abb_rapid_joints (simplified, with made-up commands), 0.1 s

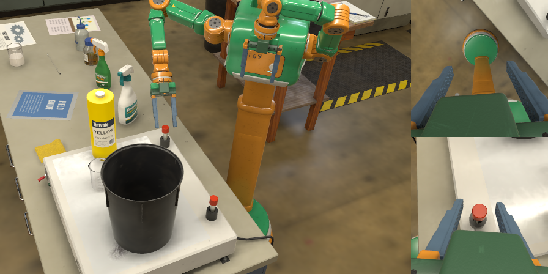R joints 62 114 -98 133 76 -12 -3, 323 -278 963, 65 30 -70, 41 -91 0, 48. L joints 141 5 -97 80 -40 97 -105, 280 -10 1186, 0 0 -100, 0 -100 0, 80. Torso joints 848. Camera 1461 18 1904, -76 -11 -64, -21 97 9
T_ROB_R: MoveAbsJ [61.7,113.6,-97.5,133.3,76.3,-12.2,-2.9], v10, fine, tool0;
T_ROB_R: g_MoveTo 48.0;
T_ROB_L: MoveAbsJ [140.6,5.3,-97.2,80.2,-40.1,97.0,-105.1], v10, fine, tool0;
T_ROB_L: g_MoveTo 80.0;
Set_torso [847.7];

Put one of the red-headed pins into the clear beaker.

T_ROB_R: MoveAbsJ [62.7,113.3,-98.5,133.4,73.8,-12.7,-0.7], v40, fine, tool0;
